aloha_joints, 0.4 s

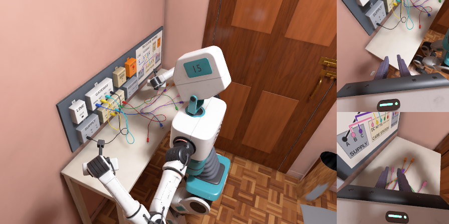R joints 119 50 -130 111 -121 97 125, 506 -444 93, 31 -72 -63, -92 -39 0, 31. L joints 137 103 -93 109 -61 104 -30, 330 419 234, 38 -45 -81, -77 -64 0, 31. Torso joints 247. Base. Camera -147 877 1117, 29 -70 -66, -90 -43 6
[2.396, 1.797, -1.629, 1.904, -1.067, 1.816, -0.517, 0.24, 2.083, 0.871, -2.275, 1.938, -2.115, 1.689, 2.183, 0.24, 0.247, 0.000, 0.000, 0.000]

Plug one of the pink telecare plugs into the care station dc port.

[2.396, 1.797, -1.629, 1.904, -1.067, 1.816, -0.517, 0.24, 2.064, 0.866, -2.281, 1.889, -2.120, 1.693, 2.187, 0.24, 0.247, 0.000, 0.000, 0.000]
